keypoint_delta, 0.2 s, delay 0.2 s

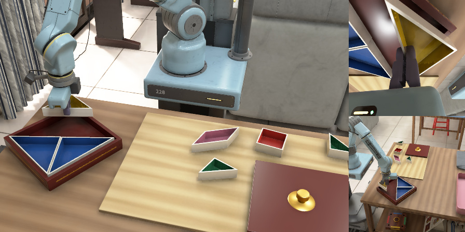R -287 641 878, -1 100 0, 1 0 100, 2. Camera 718, 0 60 80, 100 -1 0

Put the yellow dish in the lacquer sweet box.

R498502499499501506499501497
